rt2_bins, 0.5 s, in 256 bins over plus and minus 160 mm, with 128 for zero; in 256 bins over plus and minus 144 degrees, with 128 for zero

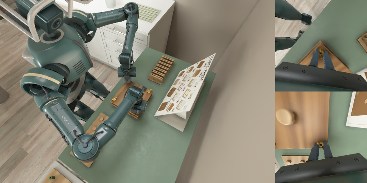R 424 -164 911, 0 0 -100, 98 -19 0, 16. L 343 46 911, 0 0 -100, 99 14 0, 16. Base. Camera 478 -495 1680, -7 52 -85, 99 12 -1

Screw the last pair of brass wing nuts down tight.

0 128 128 128 128 128 127 182 128 128 128 128 128 128 182 128 128 128
